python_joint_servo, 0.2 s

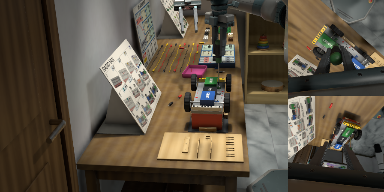R joints 96 59 -74 108 125 -76 -37, 545 -192 316, 0 66 -75, -100 0 0, 52. L joints 141 10 -122 118 133 -56 116, 436 2 256, 0 -1 -100, -60 80 -1, 30. Torso joints 607. Base. Camera 718 1789 760, 3 -93 -36, -100 -1 -6
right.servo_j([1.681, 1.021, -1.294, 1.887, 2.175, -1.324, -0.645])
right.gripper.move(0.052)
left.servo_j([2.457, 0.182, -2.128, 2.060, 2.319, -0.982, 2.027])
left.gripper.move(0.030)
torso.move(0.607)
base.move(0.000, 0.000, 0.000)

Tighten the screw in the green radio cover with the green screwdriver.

left.servo_j([2.458, 0.180, -2.130, 2.070, 2.315, -0.973, 2.035])
left.gripper.move(0.019)
